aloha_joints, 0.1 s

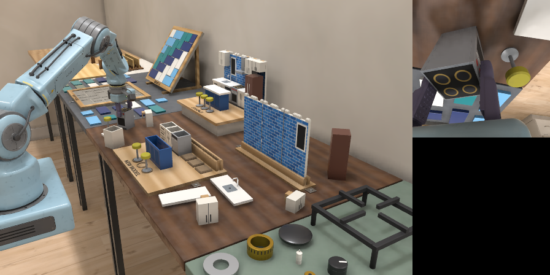R joints -35 60 27 69 -46 67 -72, 489 480 67, -1 0 -100, -87 -49 1, 49. Torso joints 583. Base. Camera 88 -997 568, 44 82 -38, 88 -48 -2
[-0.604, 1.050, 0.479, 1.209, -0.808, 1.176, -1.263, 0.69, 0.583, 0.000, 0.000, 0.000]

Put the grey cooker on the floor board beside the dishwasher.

[-0.597, 1.037, 0.479, 1.220, -0.804, 1.177, -1.260, 0.63, 0.583, 0.000, 0.000, 0.000]
